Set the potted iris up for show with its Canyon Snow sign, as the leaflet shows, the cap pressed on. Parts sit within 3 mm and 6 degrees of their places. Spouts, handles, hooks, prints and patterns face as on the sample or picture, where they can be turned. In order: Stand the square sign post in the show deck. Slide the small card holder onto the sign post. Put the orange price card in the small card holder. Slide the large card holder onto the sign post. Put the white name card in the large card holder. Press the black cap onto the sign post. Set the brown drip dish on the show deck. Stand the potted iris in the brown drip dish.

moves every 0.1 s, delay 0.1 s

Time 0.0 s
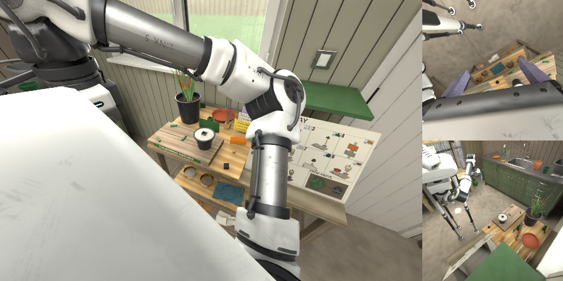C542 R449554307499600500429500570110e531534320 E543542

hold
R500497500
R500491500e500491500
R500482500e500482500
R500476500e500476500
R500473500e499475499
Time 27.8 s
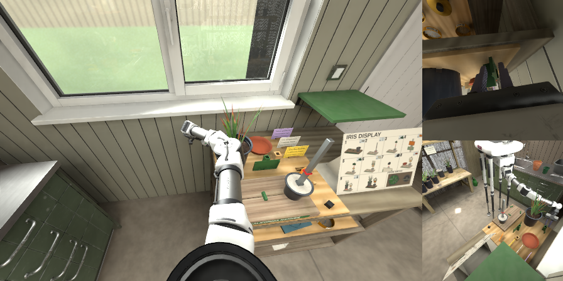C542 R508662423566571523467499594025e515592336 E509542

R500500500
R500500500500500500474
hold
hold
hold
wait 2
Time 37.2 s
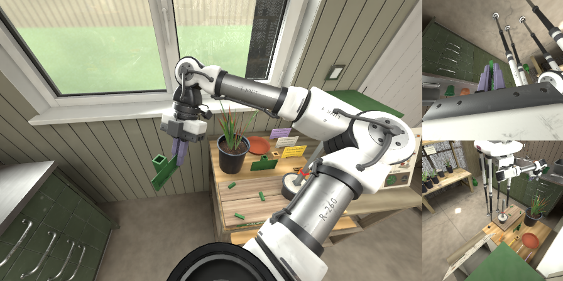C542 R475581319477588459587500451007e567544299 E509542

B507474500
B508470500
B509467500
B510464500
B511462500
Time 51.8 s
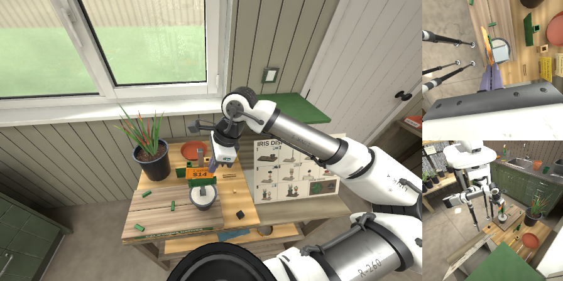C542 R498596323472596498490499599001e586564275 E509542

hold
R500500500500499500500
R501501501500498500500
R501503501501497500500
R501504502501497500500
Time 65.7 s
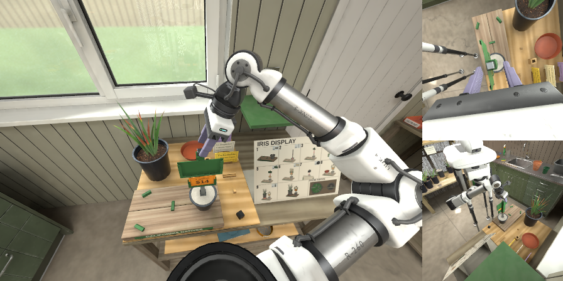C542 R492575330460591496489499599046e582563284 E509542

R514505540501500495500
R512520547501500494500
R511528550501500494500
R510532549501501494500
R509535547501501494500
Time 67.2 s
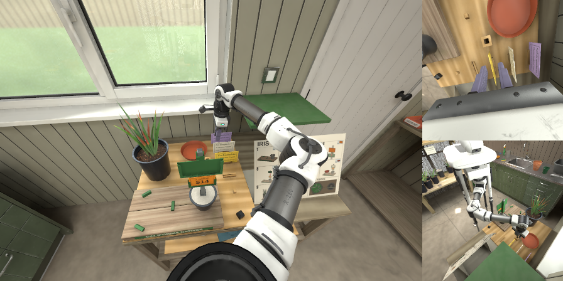C542 R507624395490599498489501599024e560573317 E509542

R506539534501500494500
R505536527501500494500
R503527517
R501518509501500498500
R501509503
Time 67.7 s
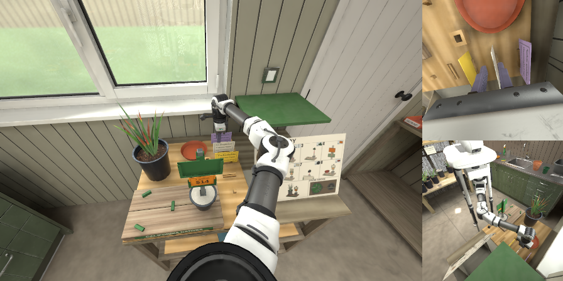C542 R510642409499600498489502599024e547580326 E509542

R500503501501500499500
hold
hold
R499503500
R498506500501500500500
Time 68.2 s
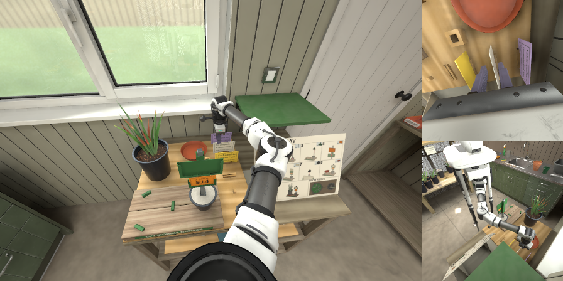C542 R510643410500600499489501599024e546581327 E509542

R498511500
R500514499501500500500
R500513500
R500508500
R500503500
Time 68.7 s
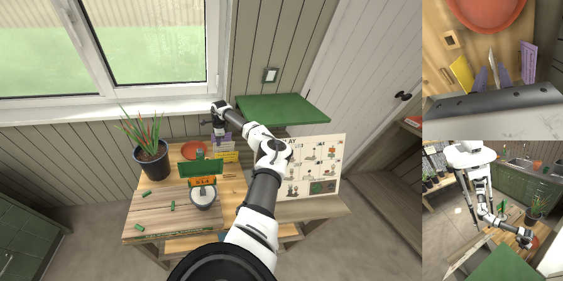C542 R509649410500600501489499599024e546583326 E509542

R500501500
R500500500500500500476
R500500500
hold
hold
hold
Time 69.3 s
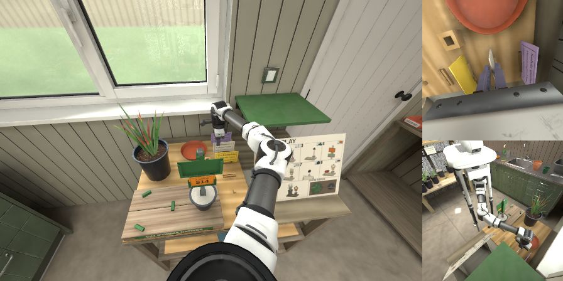C542 R509649410500600501489499599003e546584326 E509542

hold
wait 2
R500494500
R500487500
R500477498
R500469494
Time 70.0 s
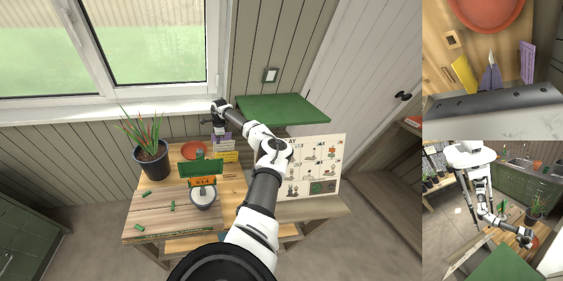C542 R509646409500600501489499599001e546582326 E509542

R500461484500500499500
R500456474
R499455466500500499500
R499457461
R499458459499500499500
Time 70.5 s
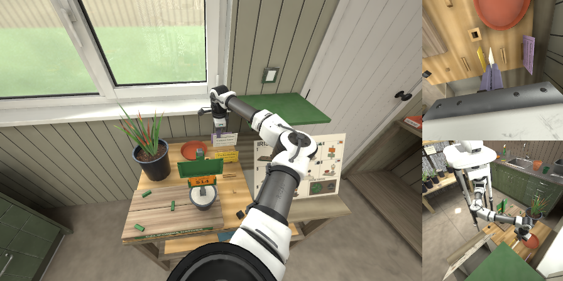C542 R509624398501600501489499599001e555571320 E509542

R500459458499500499500
R500459457
R501459457500500499500
R501458457
R502458458499500499500
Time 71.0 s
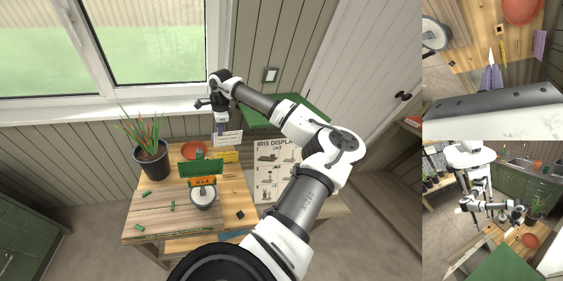C542 R509602375503600502489498599001e566559308 E509542

R503458458
R503458458499500499500
R504458459
R504458459499500499500
R502459458499500499500
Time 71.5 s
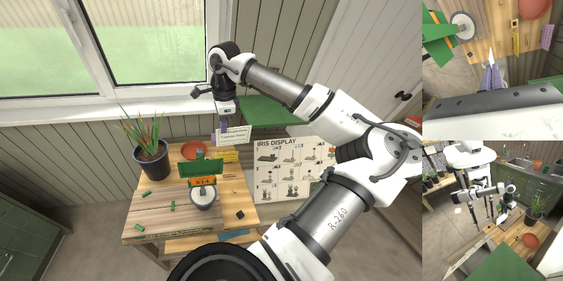C542 R510580354505600502489499599001e572547295 E509542

R500460456
R497462454500500499500
R492465454
R484473455
R476483458
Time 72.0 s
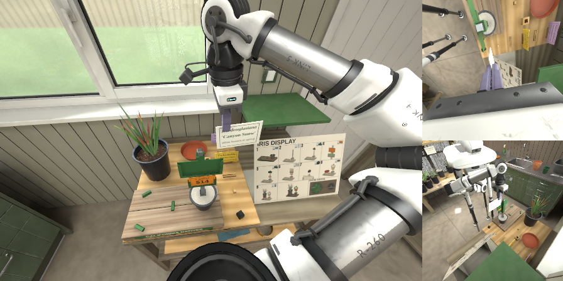C542 R508561330506600502490498599001e574537282 E509542

R466497470499500500500
R458508483499500499500
R457515496e477488525
R461516504e478499535
R472512506500500500500e483503530
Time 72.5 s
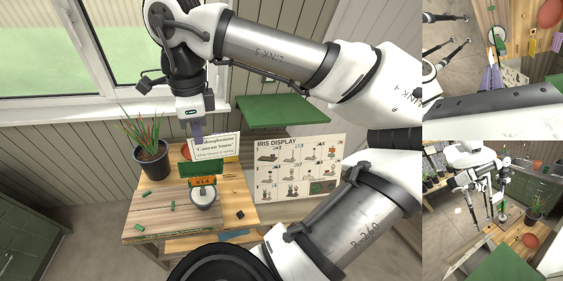C542 R489562320508600501490500599001e567528285 E509542

R483508505
R492503502
hold
hold
hold
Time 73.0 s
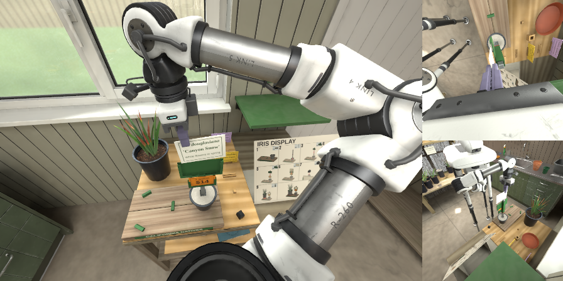C542 R483565322508600501490500599001e561529293 E509542

R500501500
R500503501
R499505501
R499505502
R499504502
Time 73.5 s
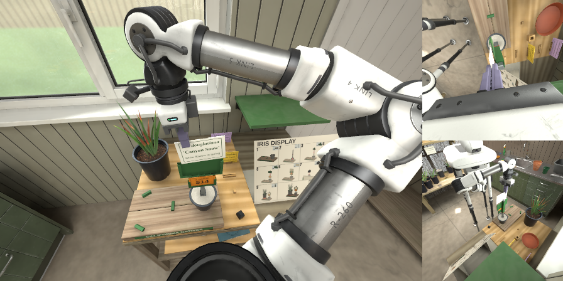C542 R482567322508600501490500599001e562529294 E509542

R498504502501500500500e499506507
R497503502e498509511
R496502501e497510512
R496502500500500501500e498508509
R496502500
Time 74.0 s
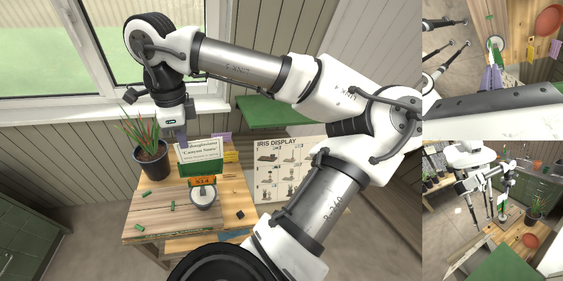C542 R481568323508600502490499599001e561532297 E509542

R498503500499500502500
R500504500499500503500
R502504500500500504500
R503504499500500504500
R503504499500500503500
